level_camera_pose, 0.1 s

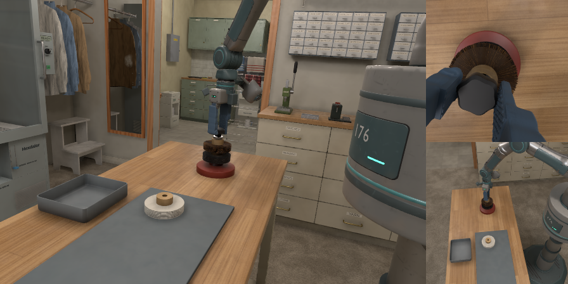R 48 234 1013, 0 100 1, 63 0 78, 40. Base. Camera 1202, 2 26 96, 100 -7 0
R512559503500600501563500578040 B500500500

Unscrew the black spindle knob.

R512558503500600500559500581030
